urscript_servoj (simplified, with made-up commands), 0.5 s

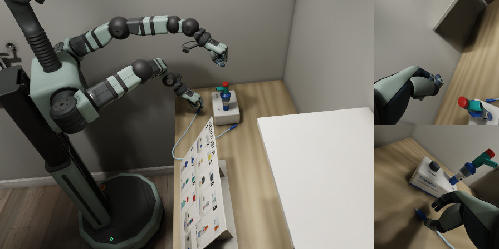R joints 97 -16 48 61 72 10 37, 579 -22 848, 10 4 -99, 72 -69 5, 28, tips 12 19 105, 20 59 105, 5 59 105, -8 34 55. L joints 115 -16 18 34 -19 -32 -15, 680 -129 1110, 17 -21 -96, -62 74 -27, 0, tips 29 -55 86, 17 -35 53, 4 -34 54, -8 -32 50. Torso joints 744. Base. Camera 264 -1007 1755, 18 69 -70, 93 -36 -12
right: servoj([1.6923, -0.2853, 0.8318, 1.0678, 1.2484, 0.1696, 0.6430])
right: rq_move(167)
right: set_thumb([0.012, 0.019, 0.105])
right: set_index([0.020, 0.059, 0.105])
right: set_middle([0.005, 0.059, 0.105])
right: set_ring([-0.008, 0.034, 0.055])
left: servoj([2.0136, -0.2852, 0.3091, 0.5975, -0.3266, -0.5587, -0.2594])
left: rq_move(255)
left: set_thumb([0.029, -0.055, 0.086])
left: set_index([0.017, -0.035, 0.053])
left: set_middle([0.004, -0.034, 0.054])
left: set_ring([-0.008, -0.032, 0.050])
set_torso([0.744])
set_base([0.000, 0.000, 0.0000])

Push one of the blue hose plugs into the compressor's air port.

right: servoj([1.5991, -0.3307, 0.7793, 0.9401, 1.2250, 0.1645, 0.6382])
right: set_index([0.020, 0.060, 0.105])
